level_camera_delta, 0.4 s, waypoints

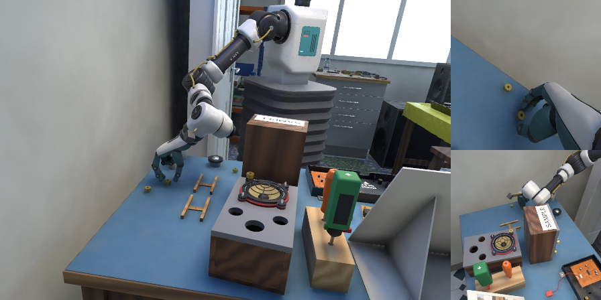R -145 429 842, 0 100 0, -99 0 16, 27, tips 14 26 125, 24 68 125, 6 67 125, -10 40 66, -22 39 60. Base. Camera 456, 2 36 93, 100 -7 0

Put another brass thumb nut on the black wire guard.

R499509500500500500499t501502500i500498500m500498500r500500500l500500500 B500500500
